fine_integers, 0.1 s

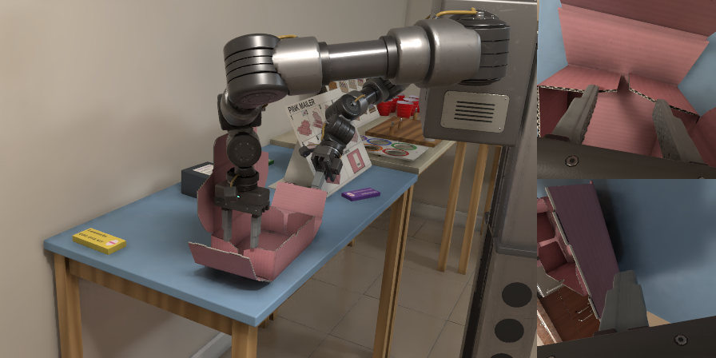R 374 -156 78, 19 70 -69, -18 -67 -72, 0. L 485 194 83, -1 1 -100, 97 -26 -1, 56. Base. Camera 203 1336 629, 18 -93 -33, -98 -21 5
37409,-15619,7792,-23164,3046,-1339,0,48453,19439,8268,-24809,-19106,67,5608,0,0,0

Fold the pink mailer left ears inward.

37595,-15560,7740,-23169,3055,-1321,0,48496,19521,7560,-24769,-19065,168,5664,-18,-1,3
